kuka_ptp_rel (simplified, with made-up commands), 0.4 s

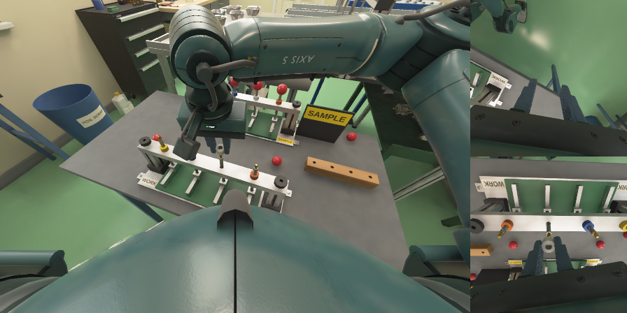R joints 102 9 -84 111 -87 96 -72, 343 34 210, 19 -2 -98, 9 100 -1, 20. L joints 97 109 -72 123 102 -111 15, 240 473 232, 0 0 -100, 0 100 0, 40. Torso joints 355. Base. Head 0 52. Camera 104 0 477, 62 0 -78, 0 -100 0

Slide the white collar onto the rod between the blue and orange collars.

R: PTP_REL {A1 -0.23, A2 -0.18, A3 -0.26, A4 0.17, A5 -0.33, A6 -0.18, A7 0.32}
R: GRIP(0.4)
L: PTP_REL {A1 0.02, A2 0.12, A3 -0.02, A4 0.01, A5 0.00, A6 0.03, A7 -0.10}
